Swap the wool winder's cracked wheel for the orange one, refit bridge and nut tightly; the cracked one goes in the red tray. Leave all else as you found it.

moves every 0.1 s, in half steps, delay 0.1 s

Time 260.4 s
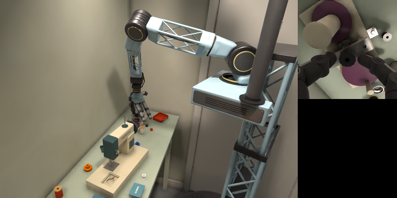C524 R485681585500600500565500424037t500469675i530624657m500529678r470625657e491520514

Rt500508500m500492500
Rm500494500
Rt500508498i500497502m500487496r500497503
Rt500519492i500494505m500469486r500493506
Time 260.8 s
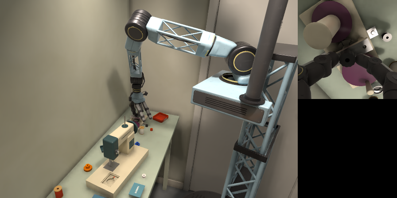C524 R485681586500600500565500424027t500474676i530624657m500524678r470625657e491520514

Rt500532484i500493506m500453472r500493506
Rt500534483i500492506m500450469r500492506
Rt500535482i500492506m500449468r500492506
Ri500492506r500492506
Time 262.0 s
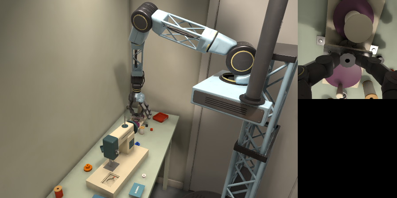C524 R485681585500600500600500491022t500477674i530599675m500521677r470599675e498510530

R500498500500406500500i500498500r500498501
R500494500500440500500
R500490500500476500500i500498501
R501492499
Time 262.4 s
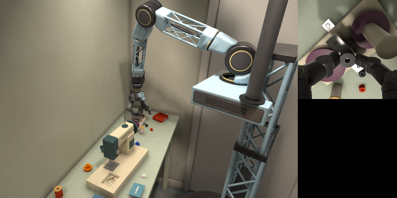C524 R485680586500600500587500549022t500477674i530596675m500521677r470598675e503506537

hold
hold
hold
R504488499
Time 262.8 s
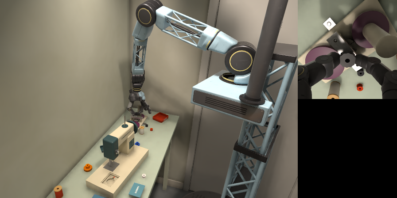C524 R485679586500600500586500551022t500477674i530596676m500521677r470597676e503506537

R513480498500502500500
R531482497500512500500
R551496494500524500500
R561506490500532500500
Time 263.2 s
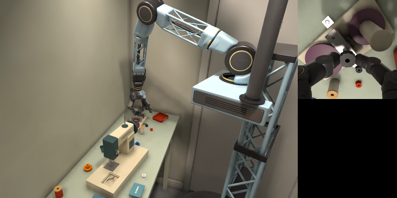C524 R488676585500600500588500548022t500477674i530596676m500521677r470597676e505502537

R564512490499536501500
R561514490497538500500
R561516492499540499500
R559518491499540499500
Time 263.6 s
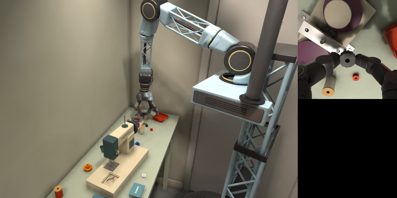C524 R500678583499600500597500525022t500477674i530596676m500521677r470597676e509500544

R561518490500540500500
R561520492500538500500
R558522492500538500500
R552524492500536500500
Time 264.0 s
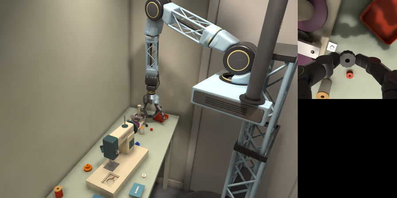C524 R512682581500600500600500498022t500477674i530596676m500521677r470597676e516500553

R548524494500532500500
R544530495500528500500
R538542495499522499500e580538593
R527546496499514501500e563546576
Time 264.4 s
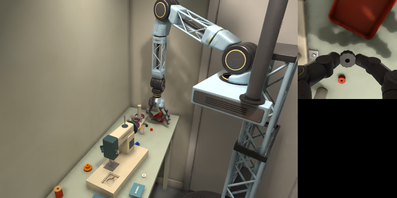C524 R522687580500600501597500475022t500477674i530596676m500521677r470597676e529502570

R513538498e536538546
R501524499t500518493m500471488e517528525
R501516499500500500500t500501500m500499500e513514515
Rt500499500m500500501e504502504
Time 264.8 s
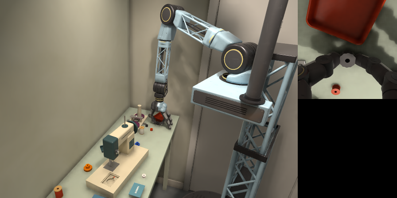C524 R525695579500600500595500469022t500477674i530596676m500522677r470597676e537510581

hold
Rt500500499m500501500
hold
Rt500496500i500502499m500506500r500502499
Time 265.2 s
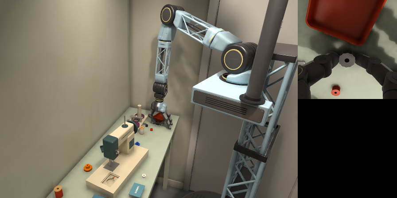C524 R525695579500600500595500469026t500474675i530596676m500523677r470597676e537510581

R500502500t500493501i500515492m500509501r500514492
Rt500491501i500517490m500511501r500517490
Rt500490501i500516490m500510501r500516490
Rt500492501i500513491m500509501r500512491
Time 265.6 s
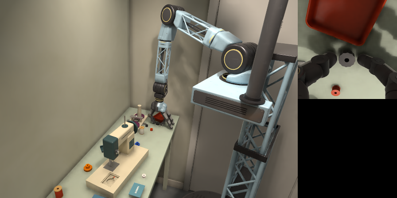C524 R525695579500600500595500469040t500467675i530611667m500530677r470613667e538510581

Rt500494502i500512490m500507502r500509493
Rt500499501i500509492m500501501r500508493
Rt500510498i500502498m500485497r500504496
Rt500522494i500494505m500469490r500499501
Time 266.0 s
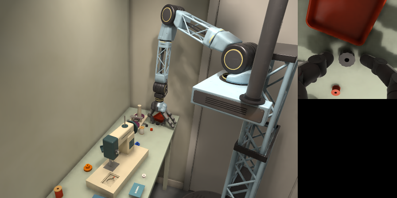C524 R525695579500600500595500469046t500463676i530622659m500533677r470621660e538510581

Rt500529490m500460483r500494505
Rt500495502i500504497m500512504r500505496
Rt500492503m500516505r500505495
Rt500491503m500518505r500506495
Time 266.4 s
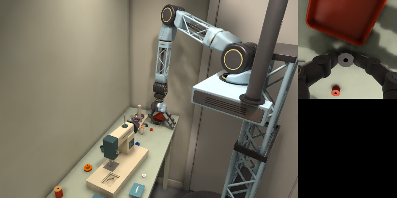C524 R525695579500600500595500469027t500472674i530621660m500522676r470620661e538510581

Rt500491502r500504496
Rm500511502
R500500500r500501499
R500496500t500495500m500510501
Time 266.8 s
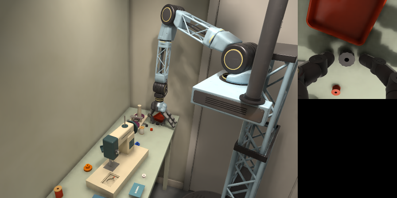C524 R525695579500600500595500469045t500464676i530624657m500532678r470624657e537510581

R500486500t500495500m500512501
R499476499t500495500m500512500
R493468501t500493499m500506499
R484466502t500491499m500504499
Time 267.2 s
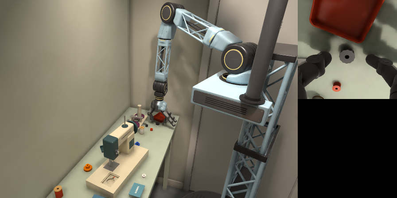C524 R525691579500600500595500469064t500459676i530624657m500546679r470625657e537507579

R475468503t500489499m500504499
R466468503t500489500m500508500
R459470505t500488500m500510500
R451470507t500488500m500511500
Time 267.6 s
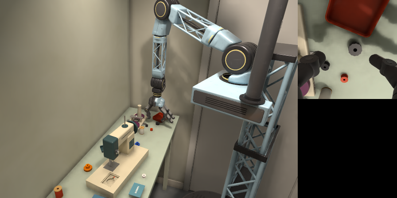C524 R520685580500600500595500469081t500447676i530624657m500552678r470625657e527501567

R448474508t500488500m500511500
R446476506t500491500
R449480506
R448480508
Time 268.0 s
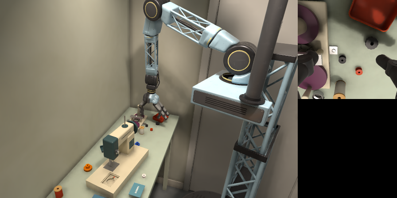C524 R509679582500600500595500469105t500435676i530624657m500563678r470625657e512499548

R448482508
R444482509
R445486508
R446486509
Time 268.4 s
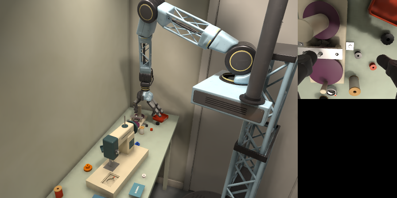C524 R498676583500600500595500469107t500434676i530624657m500564678r470625657e505501536

R449492509
R453496507
R462504505
R472508506
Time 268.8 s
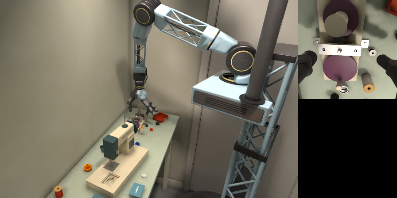C524 R488674585500600500595500469107t500434676i530624657m500564678r470625657e500504529

R486512503
R494510503
R500506500
hold
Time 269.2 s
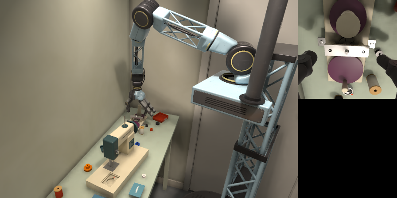C524 R485677585500600500595500469107t500434676i530624657m500564678r470625657e499507528

R500500500
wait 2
R500510500
R500522500
R500534500
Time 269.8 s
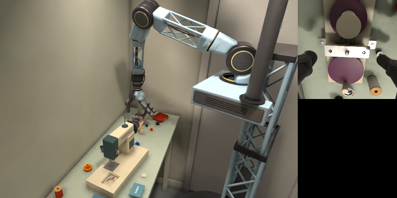C524 R485678585500600500595500469107t500434676i530624657m500564678r470625657e499507528

R499538499t500505500m500499500
R500534500t500508500m500496500
R500524500m500492500
Rt500508500m500490500
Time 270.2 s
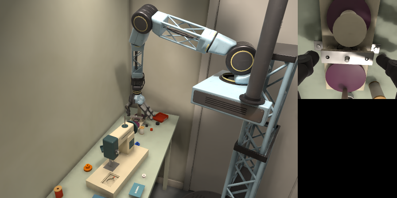C524 R485685585500600500595500469098t500440676i530624657m500560678r470625657e498514531

R500504500t500498500m500499500
Rt500501500i500498501m500495500r500497503
Rt500506500i500495505m500488499r500493506
Rt500510500i500493506m500483499r500493506
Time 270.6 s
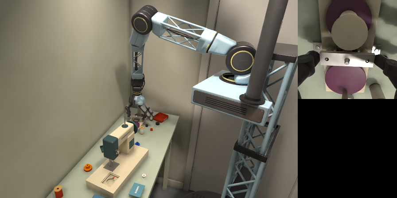C524 R485686585500600500595500469092t500440676i530622659m500555678r470622659e498514531

R500492500i500492506m500486499r500492506
R500482500t500515500i500492506m500481499r500492506
R506466500t500515499i500492506r500492506
R516452498i500492505r500492505
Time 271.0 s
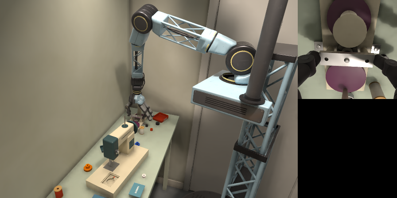C524 R485684585500600500595500469091t500441676i530614666m500555678r470614666e498513531

R540454494i500492505r500492505e518450498
R573476488i500492505m500481498r500492505e529454525
R599502485i500492505m500480498r500492505
R610520485
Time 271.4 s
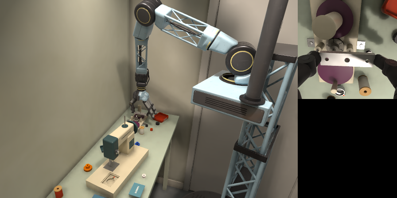C524 R495677584500600501595500469090t500442676i530604672m500555678r470604672e502504532

R607526485e552488584
R596528485e542500569
R586526484e530508552
R572522487e516514532
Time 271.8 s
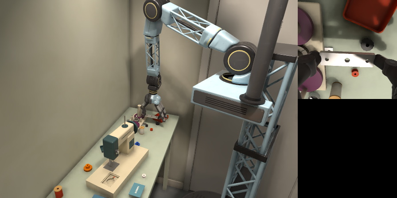C524 R515682581500600500595501469090t500442676i530599675m500555678r470600675e512500548

R555516492e507512518
R530510496e501508507
hold
R503500500
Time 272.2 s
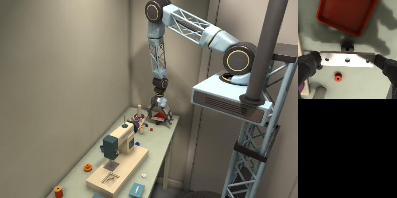C524 R525685579500600500595500469090t500443676i530599675m500556678r470600675e515502554

hold
hold
R500518503
R499536507
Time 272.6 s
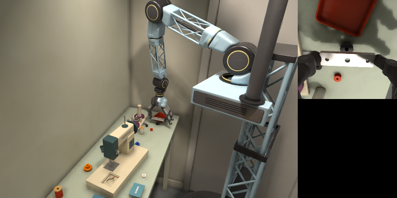C524 R525685579500600500595500469090t500443676i530599675m500556678r470600675e515502554

R500544506
R499534504t500509500m500485499
R500520500t500503500m500495500
Rt500499500m500501500
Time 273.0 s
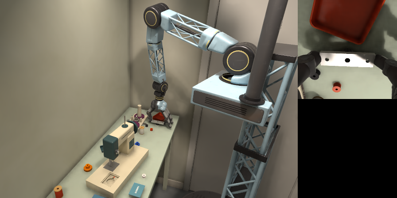C524 R525693580500600500595500469091t500442676i530599675m500556678r470600675e513510556

hold
Rt500499500
Rt500499500m500501500
Rt500497500m500502500
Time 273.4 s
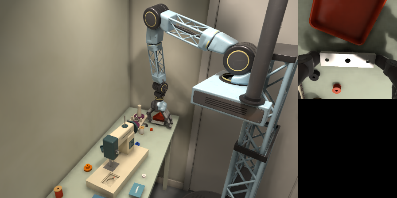C524 R525693580500600500595500469094t500441676i530599675m500558678r470600675e512511555

Rt500491500i500508495m500509500r500508495
Rt500487501i500514491m500511500r500514491
Rt500487500i500519487m500511500r500515490
Rt500492500i500515489m500506500r500515489
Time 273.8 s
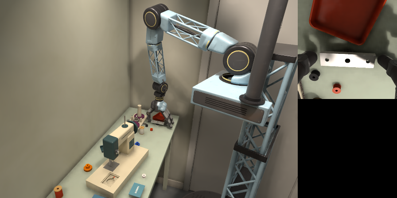C524 R525693580500600500595500469112t500432676i530609669m500567678r470609669e512511555

Rt500497500i500512491r500512491
Ri500507494r500509493
Ri500504496
Ri500501499r500502498
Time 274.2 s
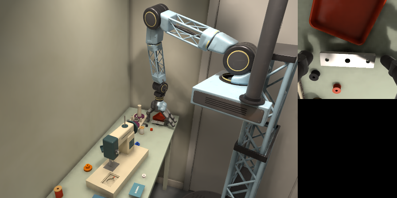C524 R525693580500600500595500469122t500426676i530623659m500571678r470624658e512511555

hold
Ri500503497
Ri500504496r500502498
R500498500r500503497
R500492500i500503497
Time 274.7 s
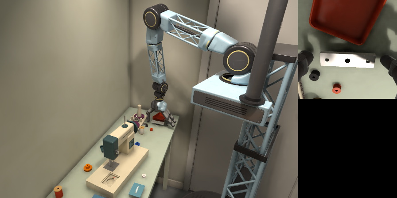C524 R525693580500600500595500469121t500427676i530621661m500571678r470622659e512511555

R500482500t500503500i500504496m500497500r500502498
R500472500t500507500m500494500
R494468500501498501500t500510500m500491500
R484466502504494501500t500510500m500489500r500503497
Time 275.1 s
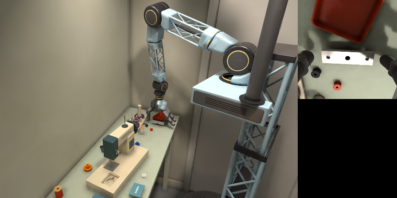C524 R525690580500600500595500469116t500429676i530620661m500568678r470622660e514507555

R477472500507490501500m500489500
R475478500509484503500t500506500m500489500
R475484500511482503500t500505500m500489500
R473486502511480503500t500507500m500488500
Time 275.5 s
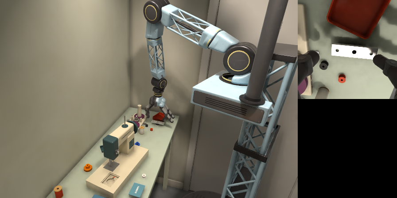C524 R521684580498600504597503476094t500438676i530620661m500556678r470621660e512503549

R470488502514480503500t500508500m500488500
R470490502514480503500t500509500m500488500
R470492502514482503500t500508500m500489500
R470492502513482501500t500509500m500488500
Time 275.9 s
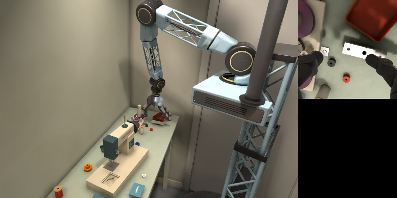C524 R516682581495599512599506490073t500446676i530620661m500542678r470621660e502505533

R472494500514482500500t500510500m500488500
R470494502514480500500t500511500m500494500
R469494500516480501500t500512500m500495500
R472494503514482500500t500512500
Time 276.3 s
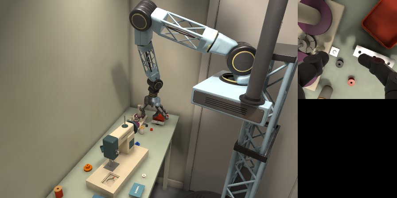C524 R509680582492598520600507504049t500456676i530620661m500529678r470621660e495509518

R473494502514482500500t500505500
R470494502514482500500t500504499i500503497m500494498r500503497
R470498499516482498500i500505496m500500499r500504496
R470496502516482498500t500506500m500501500
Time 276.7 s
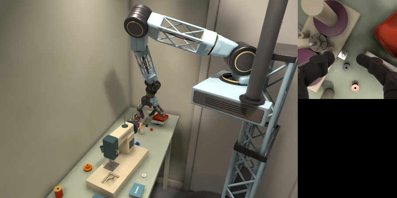C524 R504679582489595528598506517037t500466676i530620661m500525678r470621661e490515504

R472498503516482498500t500503499i500504496m500498499r500504496
R469496503516482498500t500507498i500499500m500490497r500501499
R470498502516482498500t500501500i500503497m500501501r500505496
R470496502516482498500t500501500i500505496m500501501r500505496
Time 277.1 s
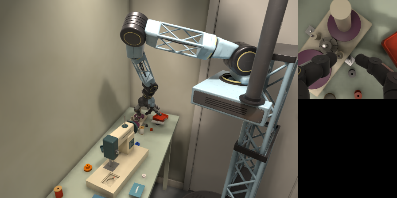C524 R497678583487592536595502530029t500470675i530620661m500522676r470619662e487523489

R470498502516482498500t500500501i500509492m500507502
R470496502516484496500i500505496r500503497
R470496502514486497500
R473496502511490497500
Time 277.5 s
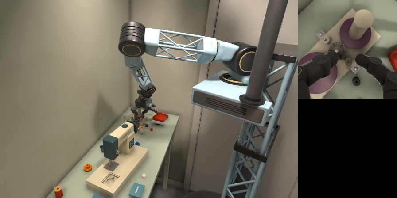C524 R490677584484588544590495543031t500471676i530625656m500526678r470624658e485533473

R477498503507492499500
R483498503i500502498
R490498504503498500500
hold
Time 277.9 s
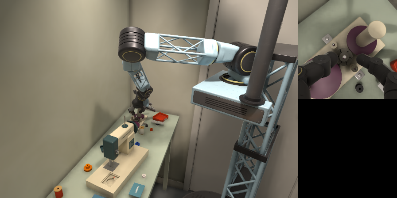C524 R486677584482587547588493547032t500471676i530623659m500526678r470624657e486535470

hold
hold
R500514500
R499528501
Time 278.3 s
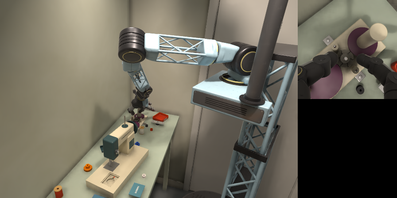C524 R486676584482586548588492547032t500471676i530623659m500526678r470624657e486536469

R499544501
R500550503t500501500i500502498m500499500
R501544501t500504500m500495500
R500528500
